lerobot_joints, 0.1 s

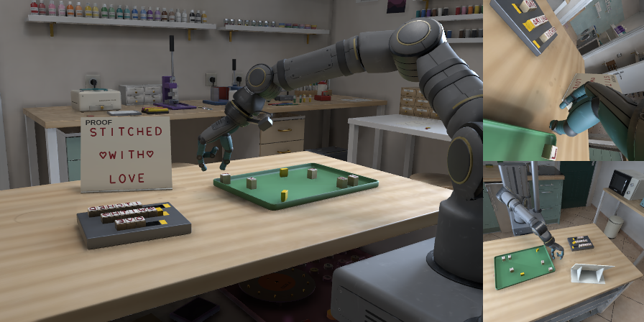R joints 30 52 57 79 -24 38 -53, 606 135 62, 21 -10 -97, 39 92 -1, 16, tips 12 19 104, 13 60 105, 5 36 62. Torso joints 447. Base. Camera -278 638 307, 82 -53 -22, -54 -84 1
{"j1.pos": 29.7, "j2.pos": 51.5, "j3.pos": 57.5, "j4.pos": 78.9, "j5.pos": -24.1, "j6.pos": 37.6, "j7.pos": -53.1, "grip.pos": 20, "thumb_x.pos": 12.3, "thumb_y.pos": 19.5, "thumb_z.pos": 104.2, "index_x.pos": 12.8, "index_y.pos": 59.8, "index_z.pos": 105.4, "middle_x.pos": 5.2, "middle_y.pos": 36.0, "middle_z.pos": 62.3, "t1.pos": 446.5, "forward.pos": 0.0, "left.pos": 0.0, "turn_left.pos": 0.0}

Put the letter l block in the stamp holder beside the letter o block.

{"j1.pos": 31.7, "j2.pos": 62.5, "j3.pos": 63.3, "j4.pos": 64.7, "j5.pos": -24.7, "j6.pos": 50.1, "j7.pos": -75.1, "grip.pos": 20, "thumb_x.pos": 12.5, "thumb_y.pos": 19.2, "thumb_z.pos": 104.2, "index_x.pos": 12.7, "index_y.pos": 59.1, "index_z.pos": 105.4, "middle_x.pos": 5.2, "middle_y.pos": 36.1, "middle_z.pos": 62.5, "t1.pos": 446.6, "forward.pos": 0.0, "left.pos": 0.2, "turn_left.pos": 0.0}
